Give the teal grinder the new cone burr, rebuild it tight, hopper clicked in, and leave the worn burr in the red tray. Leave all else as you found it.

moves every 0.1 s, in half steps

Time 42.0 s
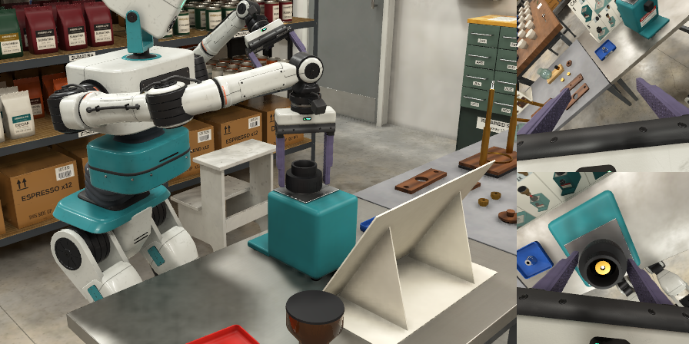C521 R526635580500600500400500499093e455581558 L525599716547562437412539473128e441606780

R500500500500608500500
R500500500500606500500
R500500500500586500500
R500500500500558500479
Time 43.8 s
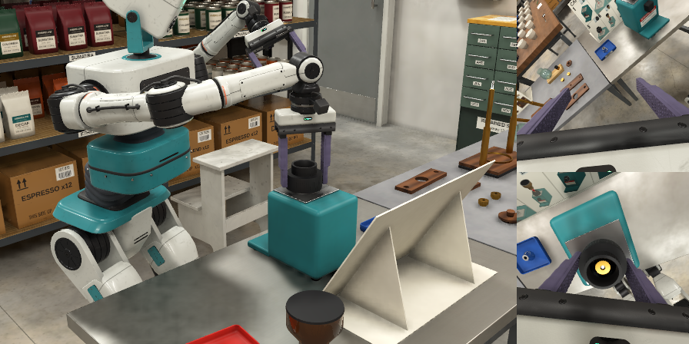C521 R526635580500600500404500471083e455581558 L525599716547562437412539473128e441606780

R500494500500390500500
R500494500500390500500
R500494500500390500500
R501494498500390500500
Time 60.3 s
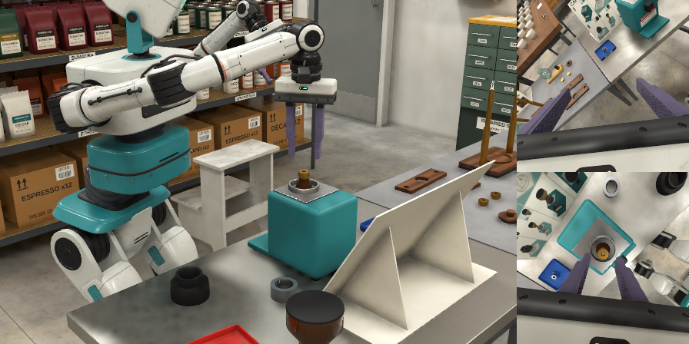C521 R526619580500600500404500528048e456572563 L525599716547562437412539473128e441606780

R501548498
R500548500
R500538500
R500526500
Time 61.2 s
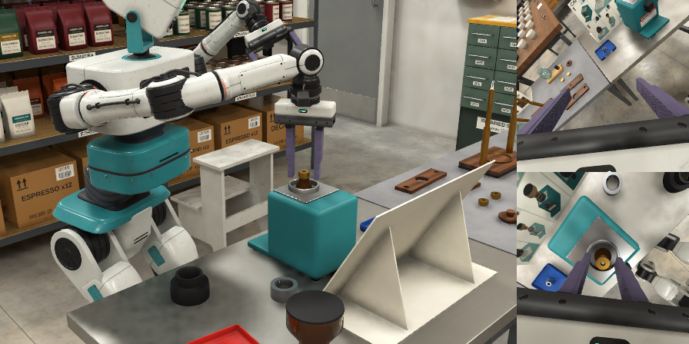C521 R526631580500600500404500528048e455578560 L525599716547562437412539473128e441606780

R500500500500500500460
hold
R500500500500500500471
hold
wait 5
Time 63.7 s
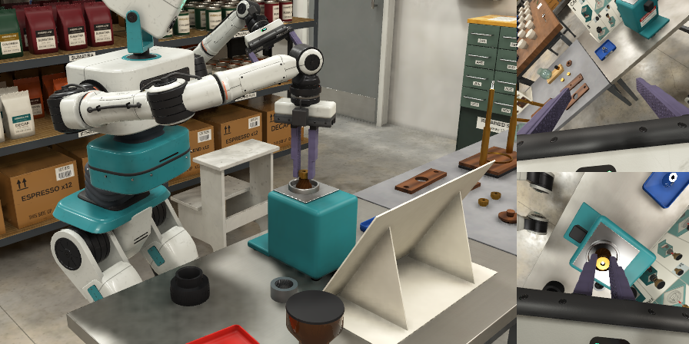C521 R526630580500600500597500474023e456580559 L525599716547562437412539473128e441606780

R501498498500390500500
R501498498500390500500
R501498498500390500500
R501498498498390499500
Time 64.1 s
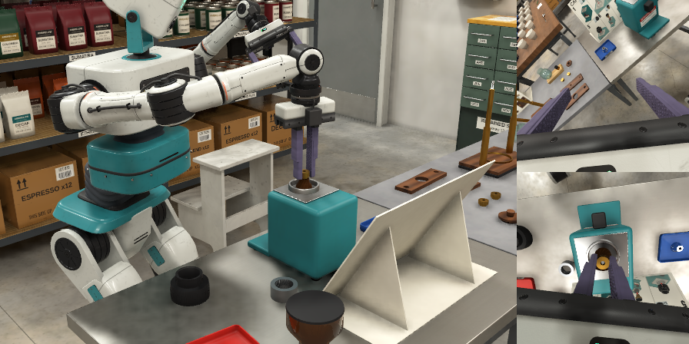C521 R526630580500600500584500554022e456580559 L525599716547562437412539473128e441606780

R500498500498390499500
R500498500500390500500
R500498500500390500500
R500498500500398500500
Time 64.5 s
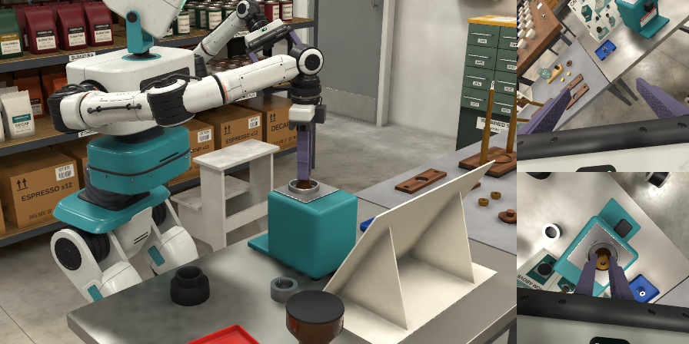C521 R526630580500600500517500599022e456581559 L525599716547562437412539473128e441606780

R500498500500438500500
R500498500500478500511
hold
R500498500500498500500
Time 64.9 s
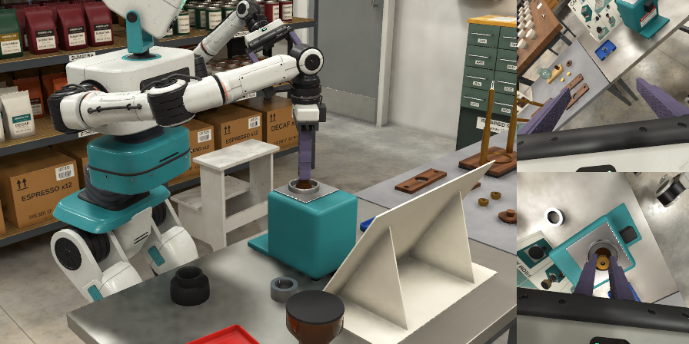C521 R526630580500600500498500600022e456581560 L525599716547562437412539473128e441606780

hold
hold
hold
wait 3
R500502500500546500500
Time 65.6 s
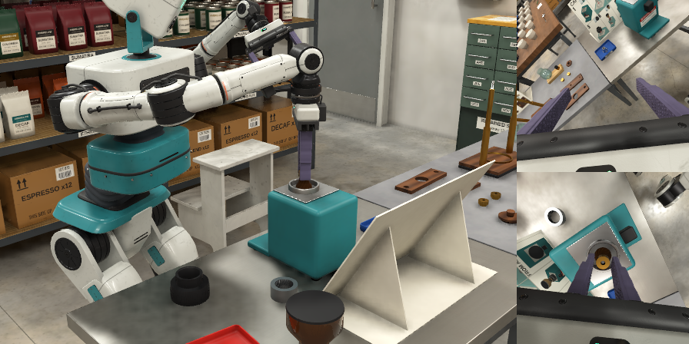C521 R526630580500600500498500600033e456581560 L525599716547562437412539473128e441606780

R500502500500592500500
R500500500500608500500
R500498500500610500500
R500500500500610500500
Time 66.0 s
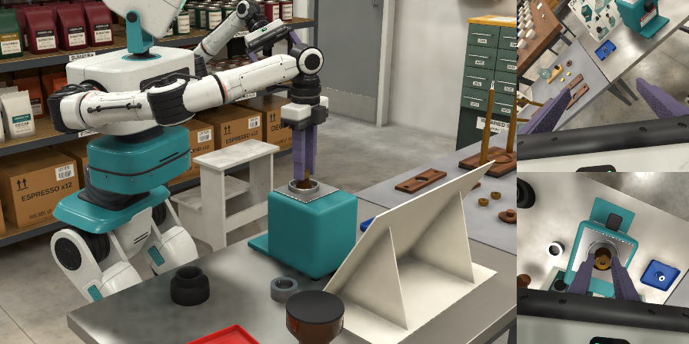C521 R526630580500600500567500574033e456580560 L525599716547562437412539473128e441606780

R500500500500610500500
R500500500500610500500
R500500500500610500500
R500500500501610498500
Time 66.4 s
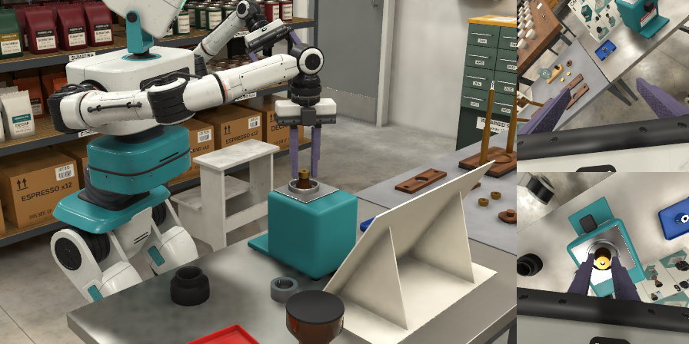C521 R526630580500600499600500500033e456580560 L525599716547562437412539473128e441606780

R500500500501610498500
R498500499502610501500
R500500500502610501500
R500500500500610500500
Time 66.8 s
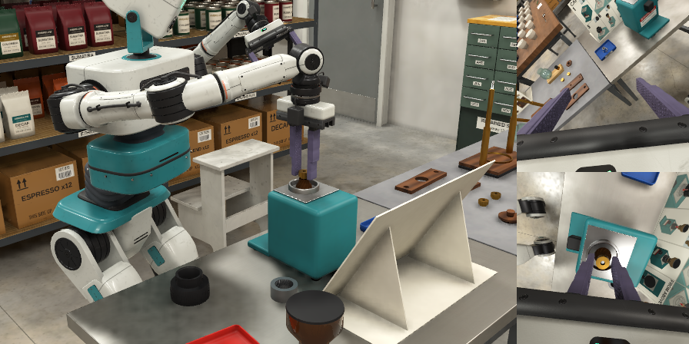C521 R526630580500600500567500426033e456580560 L525599716547562437412539473128e441606780

R500500500500608500500
R500500500500608500500
R500500500500610500500
R500500500500610500500
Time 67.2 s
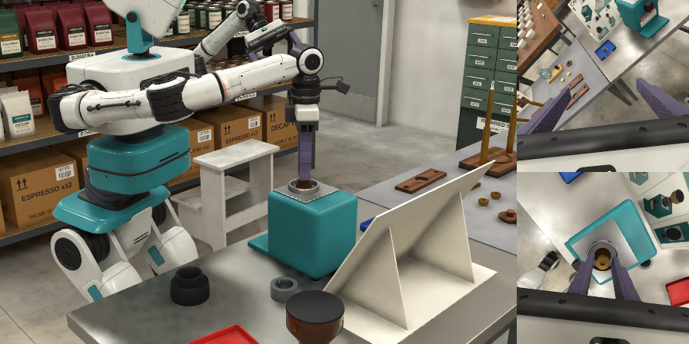C521 R526630580500600500490500400033e455579560 L525599716547562437412539473128e441606780

R500500500500610500500
R500500500500610500500
R500500500500610500500
R500500500500610500500
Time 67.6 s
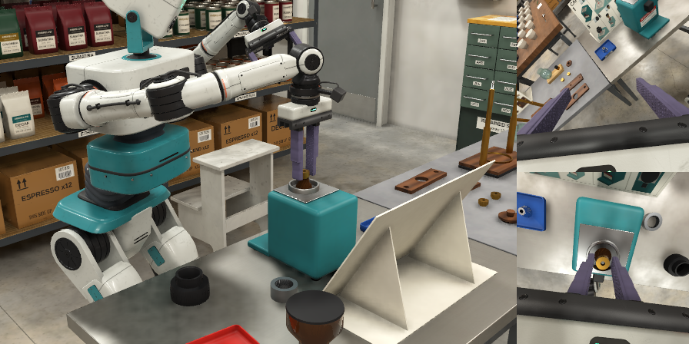C521 R526630580500600500420500440033e455579560 L525599716547562437412539473128e441606780

R500500500500610500500
R500500500500610500500
R500498500500610500500
R500498500500608500500
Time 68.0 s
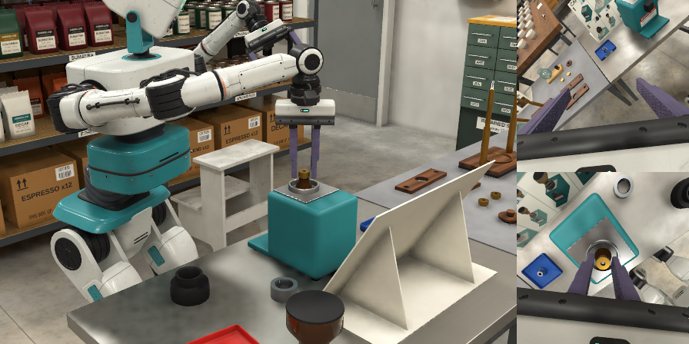C521 R526630580500600500402500520033e455578559 L525599716547562437412539473128e441606780

R500500500500604500500
R500502500500586500500
R500502500500562500480
R500500500500534500500
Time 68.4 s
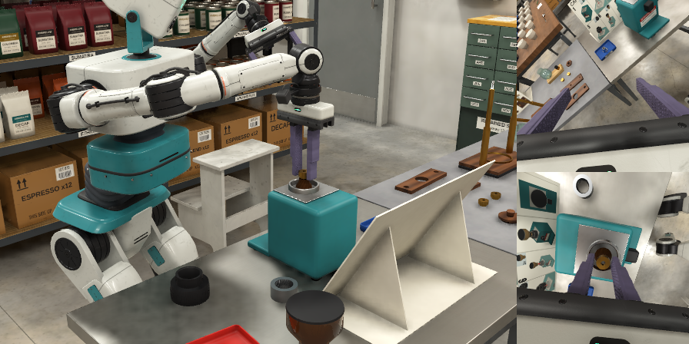C521 R526630580500600500434501575033e455577560 L525599716547562437412539473128e441606780

R500500500500512500500
hold
hold
hold
hold
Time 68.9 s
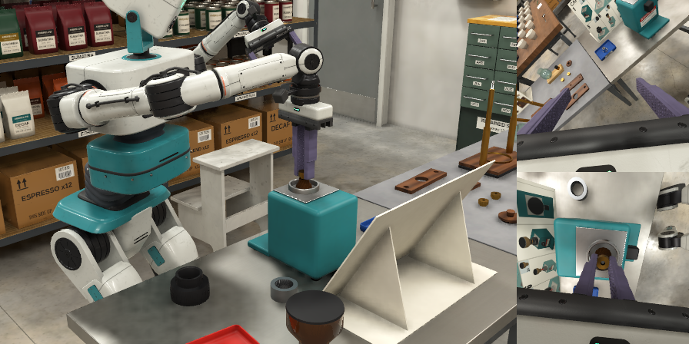C521 R526630580500600500438500578022e455577560 L525599716547562437412539473128e441606780

R500500500500454500500
R500500500500408500500
R500500500500392500500
R501500498500390500500
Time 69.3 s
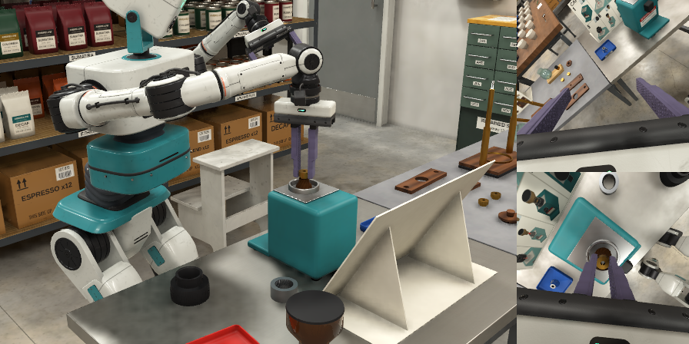C521 R526630580500600500403500524022e455578559 L525599716547562437412539473128e441606780

R501500498500390500500
R501500498500390500500
R501500498500390500500
R501500498498390499500
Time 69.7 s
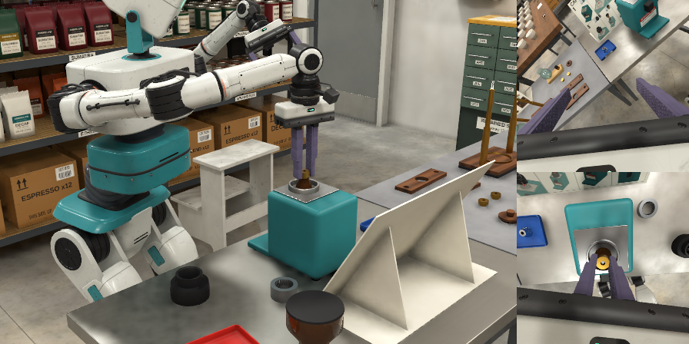C521 R526630580500600500417500444022e455578559 L525599716547562437412539473128e441606780

R501500498498390499500
R501500498498390499500
R501500498498390499500
R501500498498390499500
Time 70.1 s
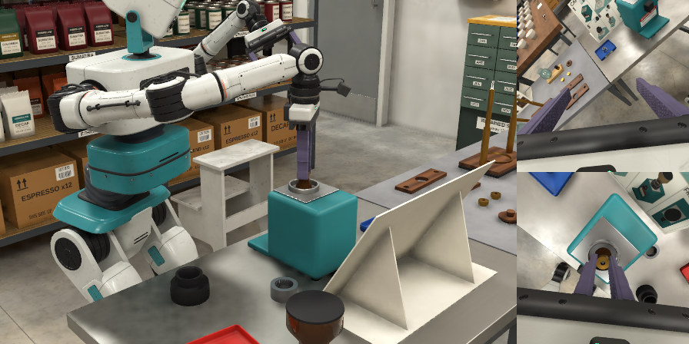C521 R526630580500600500486500401022e455579559 L525599716547562437412539473128e441606780

R501500498498390499500
R500500500498392499500
R502500501498392499500
R502500501500390500500
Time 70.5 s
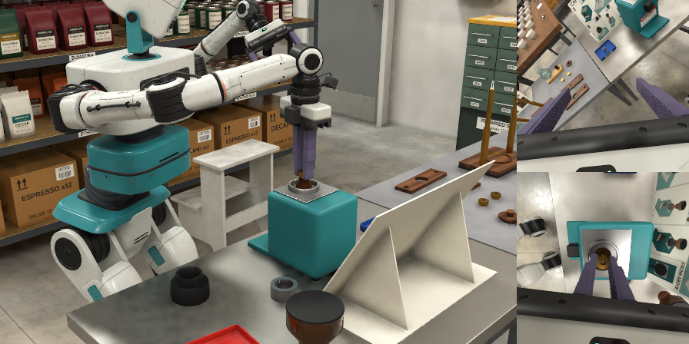C521 R526630580500600500563500422022e455579559 L525599716547562437412539473128e441606780

R500500500500388500500
R500500500498390499500
R500500500498390499500
R500500500500390500500
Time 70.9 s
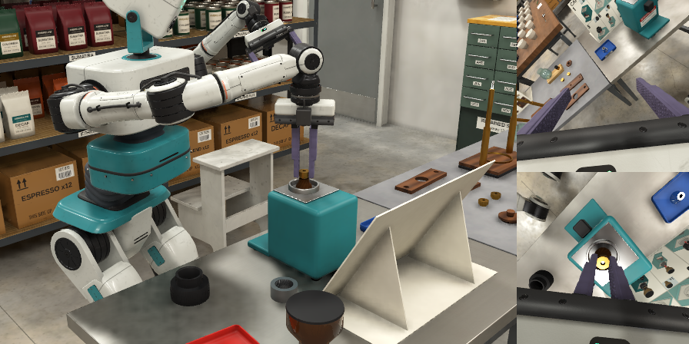C521 R526630580500600500600500495022e456580559 L525599716547562437412539473128e441606780

R500500500500390500500
R500500500500390500500
R500500500500390500500
R500500500500390500500
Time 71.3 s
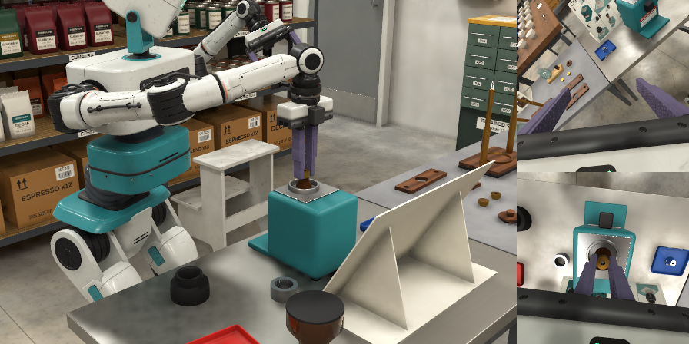C521 R526630580500600500571500571022e456580560 L525599716547562437412539473128e441606780

R500500500500390500500
R500500500500394500500
R500500500500414500500
R500500500500440500511
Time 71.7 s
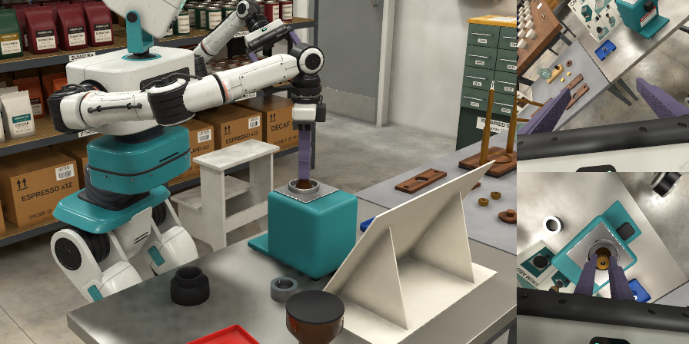C521 R526630580500600500508500600022e456580560 L525599716547562437412539473128e441606780

R500500500500466500500
hold
hold
hold
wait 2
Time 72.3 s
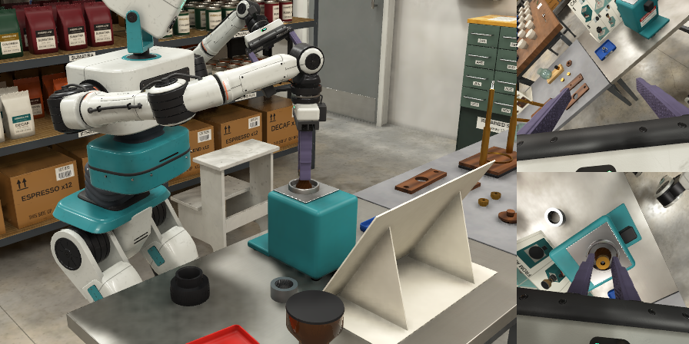C521 R526630580500600500498500600033e456580560 L525599716547562437412539473128e441606780

R500498500500546500500
R500498500500592500500
R500500500500608500500
R500502500500610500500
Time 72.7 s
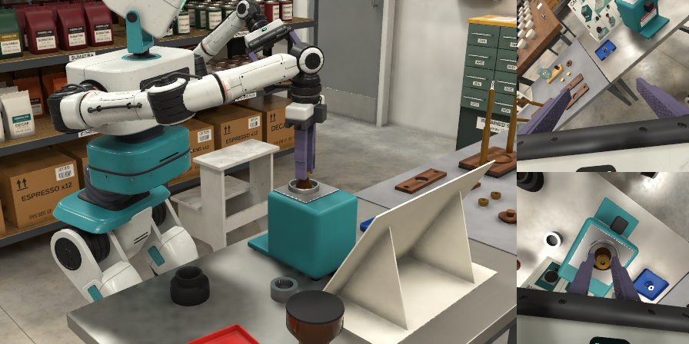C521 R526630580500600500550500586033e456580560 L525599716547562437412539473128e441606780

R500500500500610500500
R500500500500610500500
R500500500500610500500
R500500500501608498500
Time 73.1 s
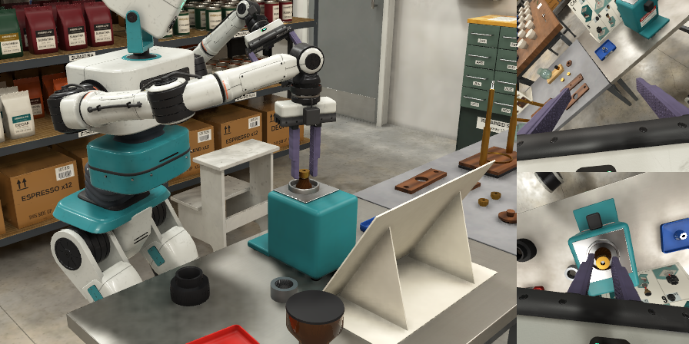C521 R526630580500600500598500520033e456580560 L525599716547562437412539473128e441606780

R500500500501608498500
R500500500500610500500
R500500500500610500500
R500500500500610500500
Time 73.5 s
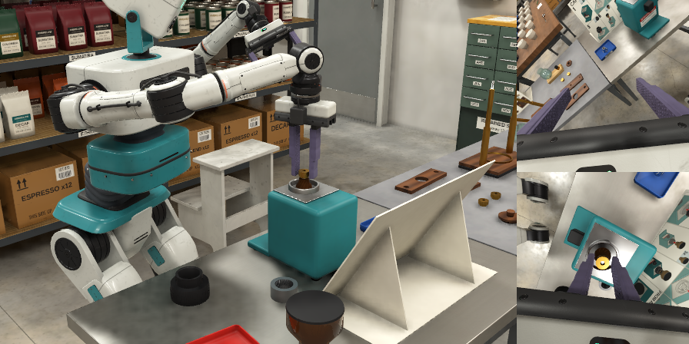C521 R526630580500600500581500442033e456579560 L525599716547562437412539473128e441606780

R500500500500610500500
R500500500500610500500
R500500500500610500500
R500500500501610498500
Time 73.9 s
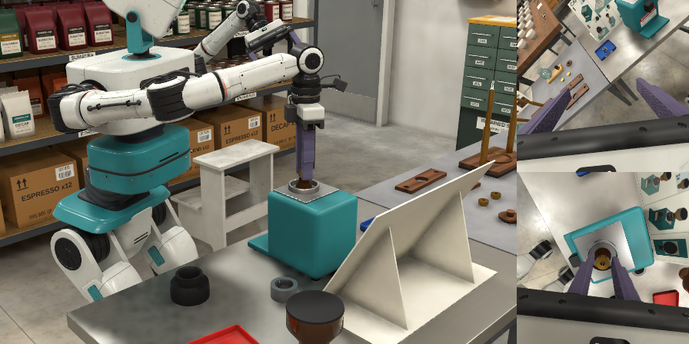C521 R526630580500600500511500401033e456579560 L525599716547562437412539473128e441606780

R500500500501610498500
R500500500500610500500
R500500500500608500500
R500500500500608500500
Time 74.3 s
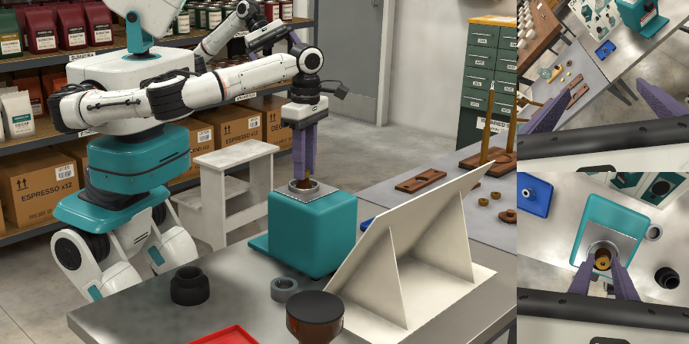C521 R526630580500600500434500425033e455578560 L525599716547562437412539473128e441606780

R500500500500610500500
R500500500500610500500
R500500500500610500500
R500500500500610500500
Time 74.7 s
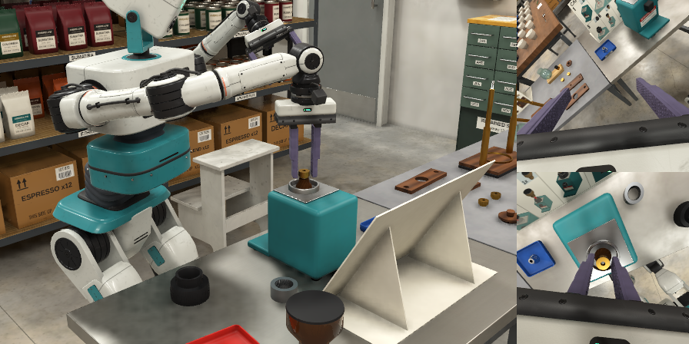C521 R526630580500600500400500499033e455578560 L525599716547562437412539473128e441606780

R500500500500610500500
R500500500500606500500
R500500500500586500500
R500500500500560500480
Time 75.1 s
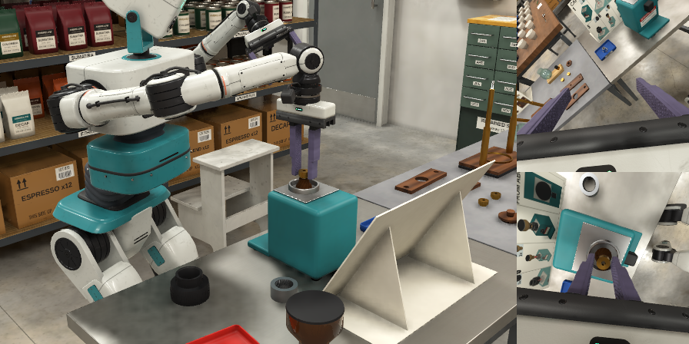C521 R526630580500600500427500568033e455577560 L525599716547562437412539473128e441606780

R500500500500532500500
R500500500500512500500
hold
hold
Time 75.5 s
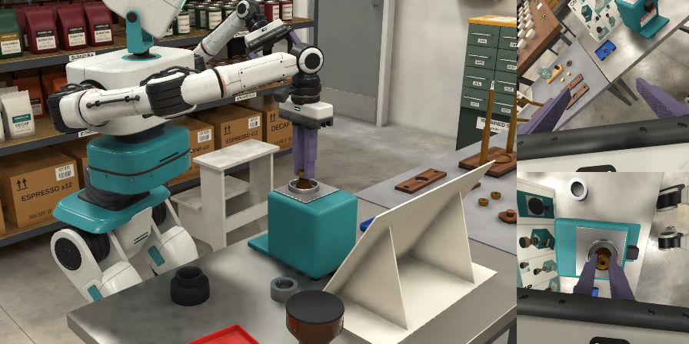C521 R526630580500600499438500578022e455577560 L525599716547562437412539473128e441606780

hold
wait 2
R500500500500454500500
R500500500500408500500
R501500498500390500500
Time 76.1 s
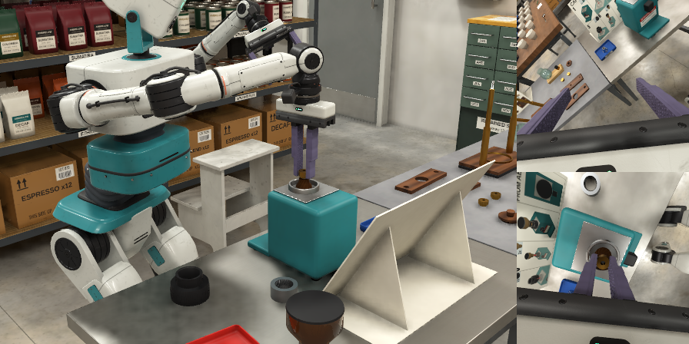C521 R526630580500600500415500553022e455577560 L525599716547562437412539473128e441606780

R501498498500390500500
R501498498500390500500
R501498498500390500500
R501498498500390500500
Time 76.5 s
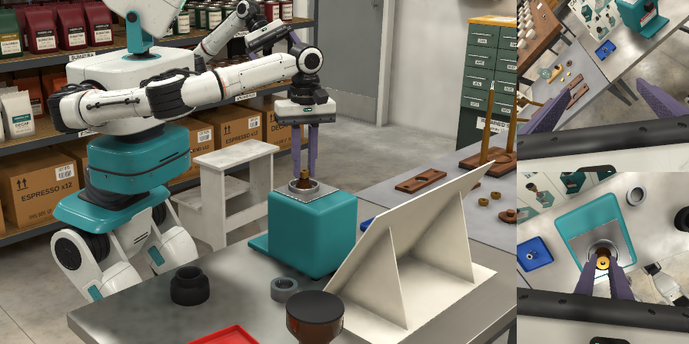C521 R526630580500600500404500472022e455578560 L525599716547562437412539473128e441606780

R501498498500392500500
R501498498500392500500
R501498498500390500500
R501498498500390500500
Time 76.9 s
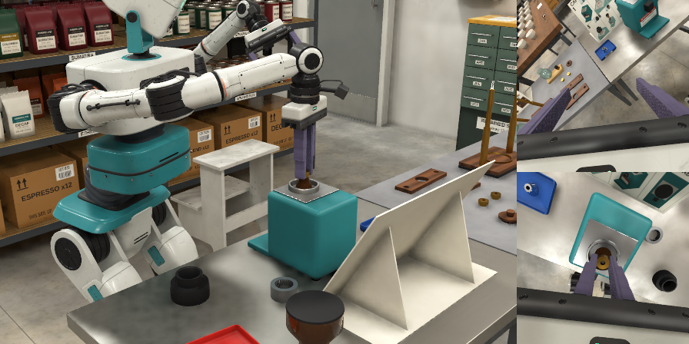C521 R526630580500600500456500410022e455579559 L525599716547562437412539473128e441606780

R501498498498390499500
R503498499498390499500
R503498499500390500500
R502498501500390500500
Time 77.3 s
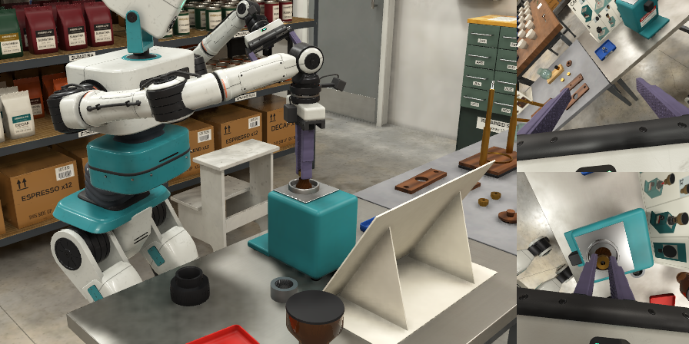C521 R526630580500600500537500407022e456579560 L525599716547562437412539473128e441606780

R502498501498390499500
R502498501500390500500
R502498501500390500500
R502498501500390500500
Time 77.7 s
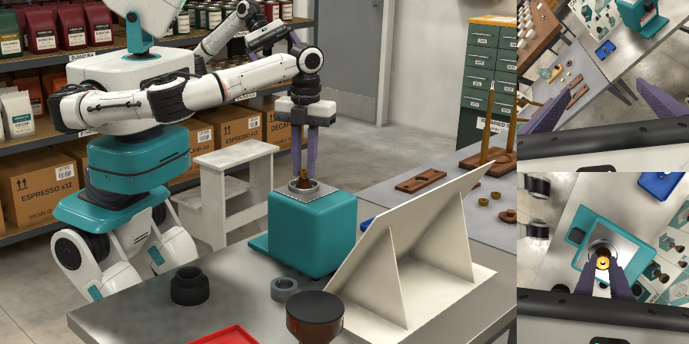C521 R526630580500600500593500465022e456579560 L525599716547562437412539473128e441606780

R500498500500390500500
R500498500500390500500
R500498500500390500500
R500498500500390500500
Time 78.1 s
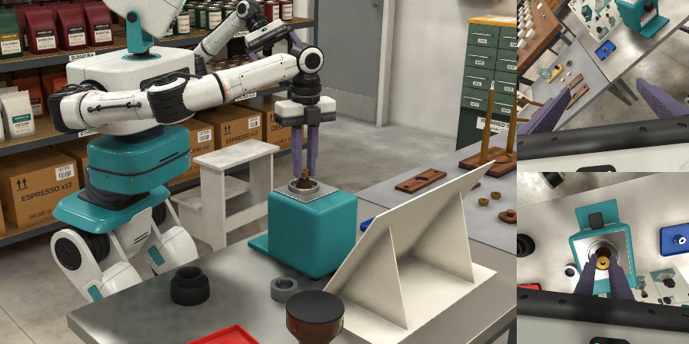C521 R526630580500600500589500545022e456580560 L525599716547562437412539473128e441606780

R500498500500390500500
R500498500500390500500
R500498500500394500500
R500498500500414500500
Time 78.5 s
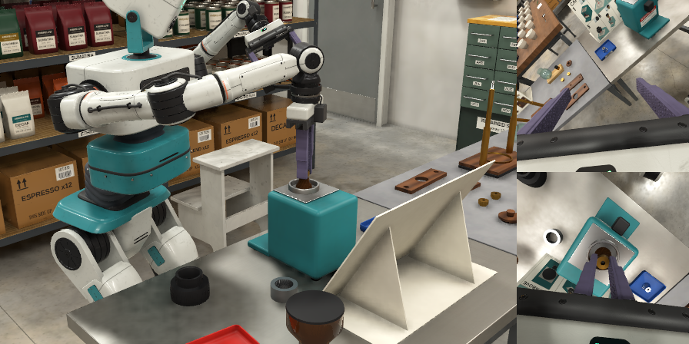C521 R526630580500600500527500596022e456580560 L525599716547562437412539473128e441606780

R500498500500440500511
R500498500500468500500
R500498500500488500500
hold
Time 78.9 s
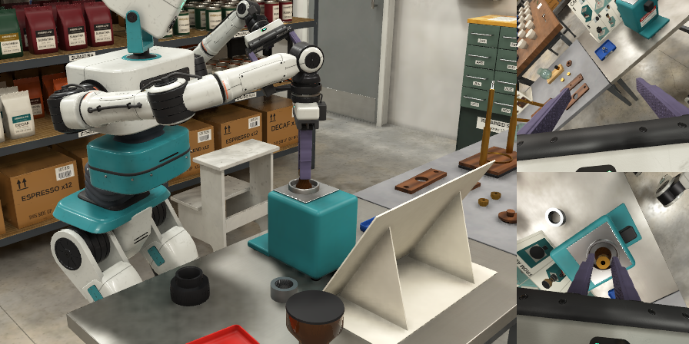C521 R526629580500600500498500600033e456580560 L525599716547562437412539473128e441606780

hold
hold
hold
R498502499500546500500
R500502500500592500500
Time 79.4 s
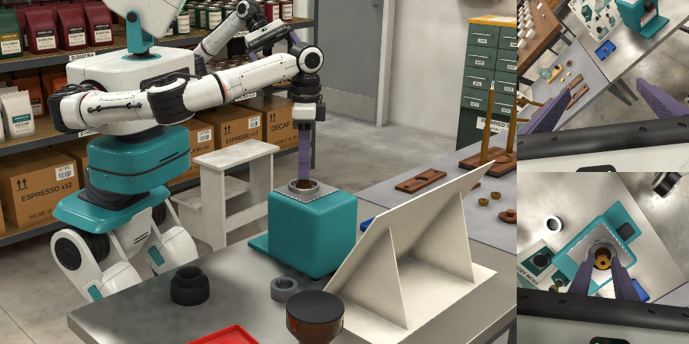C521 R526630580500600500522500598033e456580560 L525599716547562437412539473128e441606780

R500500500500608500500
R500498500500610500500
R500500500500610500500
R500500500500610500500
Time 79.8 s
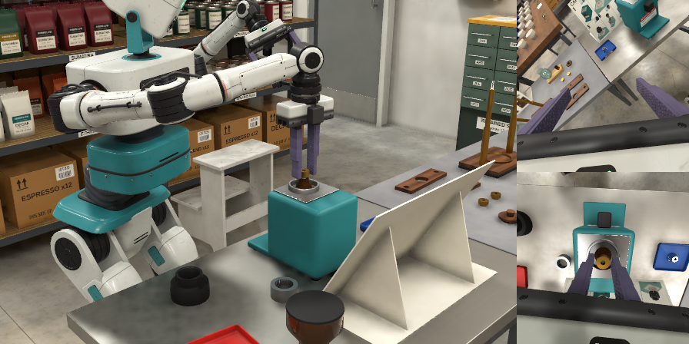C521 R526630580500600500587500550033e456580560 L525599716547562437412539473128e441606780

R500500500501610498500
R500500500501610498500
R500500500500610500500
R499500502500610500500
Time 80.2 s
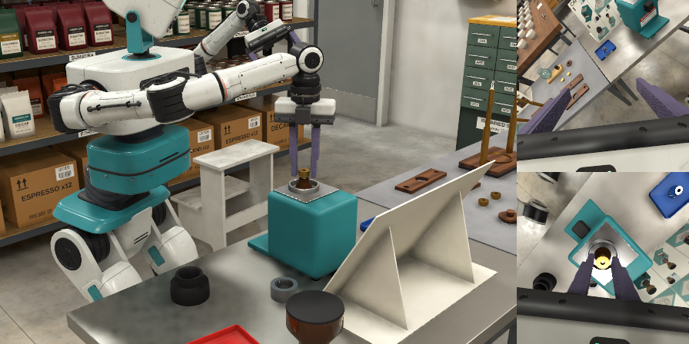C521 R526629580500600500595500469033e456579560 L525599716547562437412539473128e441606780

R500500500500610500500
R501500498501610498500
R500500500501610498500
R500500500500610500500
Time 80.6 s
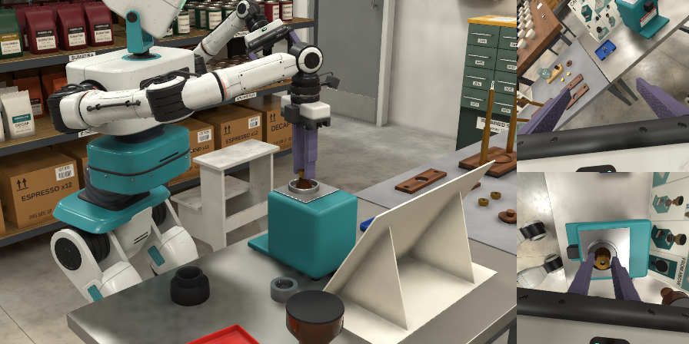C521 R526630580500600500540499408033e455579559 L525599716547562437412539473128e441606780

R500500500502608501500
R499500502500608500500
R500500500500610500500
R500500500500610500500
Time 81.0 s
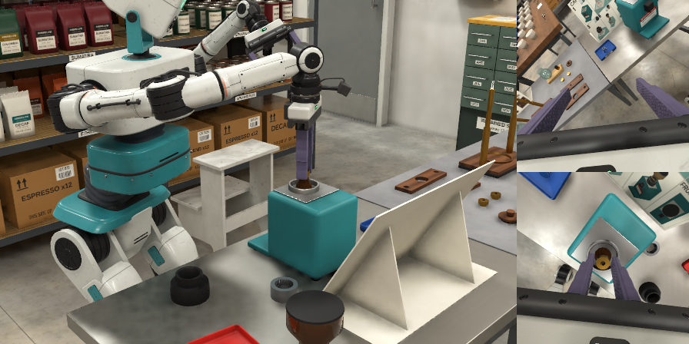C521 R526630580500600500460500408033e456578560 L525599716547562437412539473128e441606780

R500500500500610500500
R500500500500610500500
R500500500500610500500
R500500500500610500500
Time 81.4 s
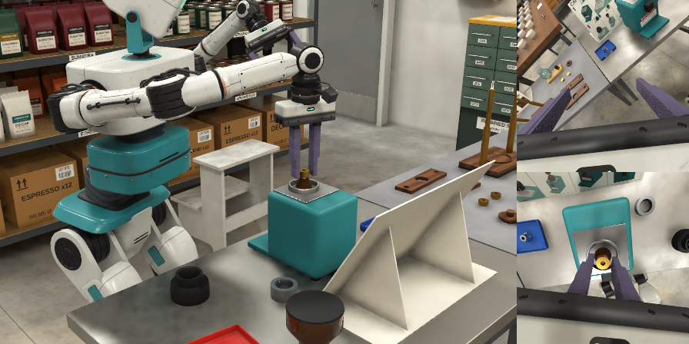C521 R526630580500600500405500469033e455578560 L525599716547562437412539473128e441606780

R500500500500610500500
R500500500500610500500
R500500500500610500500
R500500500500604500500
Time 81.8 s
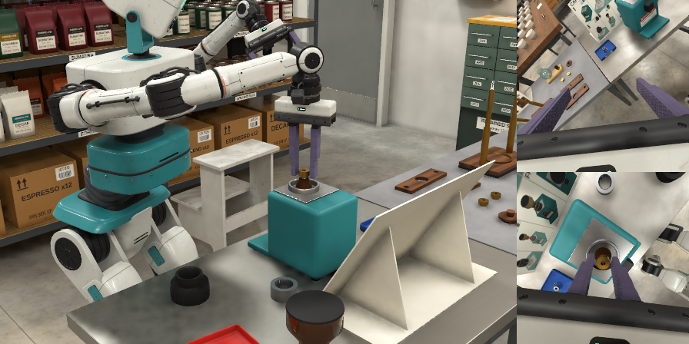C521 R526630580500600500413500549033e455577560 L525599716547562437412539473128e441606780

R500500500500586500500
R500500500500562500480
R500500500500534500500
hold
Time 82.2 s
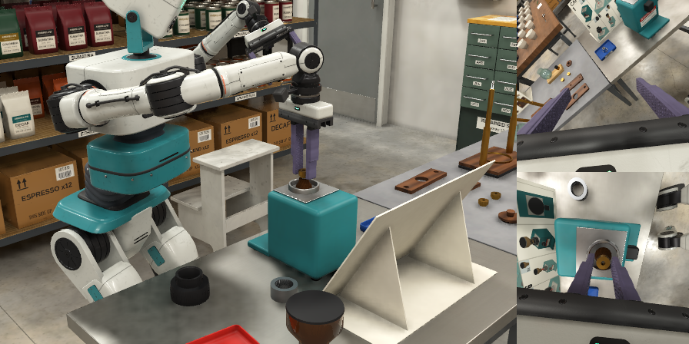C521 R526630580500600500438500579027e455577560 L525599716547562437412539473128e441606780

hold
R500500500500500500500
hold
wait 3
R500500500500454500500
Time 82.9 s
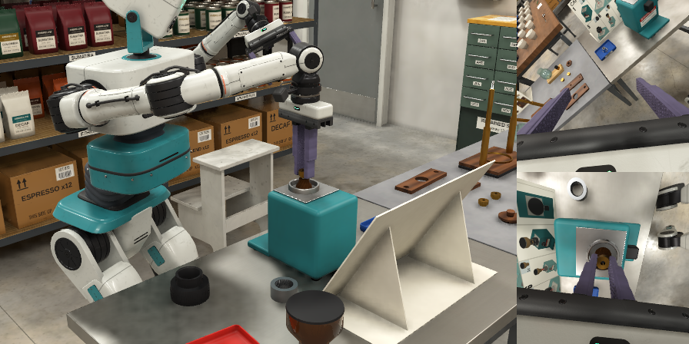C521 R526630580500600500438500579022e455577560 L525599716547562437412539473128e441606780

R500498500500408500500
R501498498500392500500
R501498498500390500500
R501498498500390500500
